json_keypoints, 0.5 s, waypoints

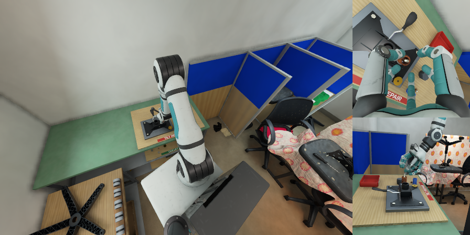R 582 -153 987, 58 -17 -79, -41 -90 -11, 55, tips 0 -35 146, 34 -11 146, 21 28 146, -21 29 147, -34 -11 147. Base. Camera 1 141 1813, 47 -37 -80, -61 -79 0
{"arm": {"points": [512.3, -132.9, 1082.2, 597.8, -119.1, 991.0, 566.9, -187.0, 982.7], "thumb": [0.0, -35.1, 146.1], "index": [33.8, -11.3, 146.2], "middle": [20.7, 28.5, 146.1], "ring": [-21.2, 29.4, 146.8], "little": [-34.0, -11.3, 146.6]}, "base": [0.0, 0.0, 0.000]}

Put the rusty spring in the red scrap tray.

{"arm": {"points": [510.0, -129.1, 1019.6, 606.8, -119.6, 939.9, 570.5, -183.5, 923.8], "thumb": [0.0, -34.8, 145.9], "index": [33.9, -11.4, 146.2], "middle": [20.8, 28.4, 146.1], "ring": [-21.2, 29.2, 146.9], "little": [-34.7, -11.7, 146.5]}, "base": [-0.2, 0.0, 0.000]}
